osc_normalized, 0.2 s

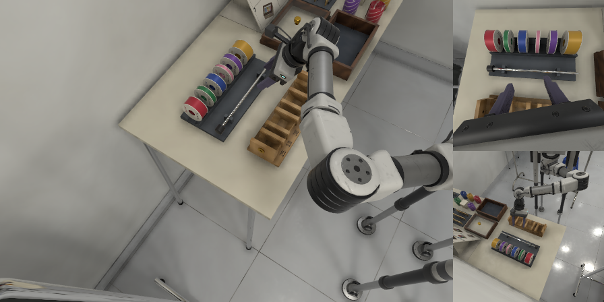R 754 -107 160, 54 2 -84, 11 -99 5, 61. Camera 574 469 894, 22 -38 -90, -91 -42 -5

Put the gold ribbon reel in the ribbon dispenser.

[0.147, -0.287, -0.075, 0.021, -0.093, -0.148, -0.11]
